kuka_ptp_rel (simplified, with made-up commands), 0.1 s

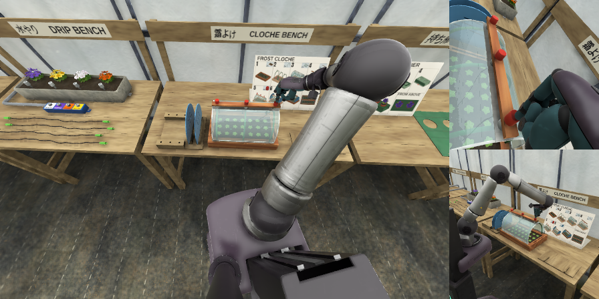R joints 47 36 5 85 52 68 -113, 524 -228 254, 16 16 -98, 69 69 22, 0, tips 21 44 80, 17 48 125, 6 44 74, -10 40 67, -22 38 60. Torso joints 737. Base. Camera 5 139 787, 50 -11 -86, -21 -98 0

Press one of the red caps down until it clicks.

PTP_REL {A1 -0.08, A2 -0.52, A3 -0.04, A4 -0.50, A5 -0.23, A6 0.61, A7 0.86}
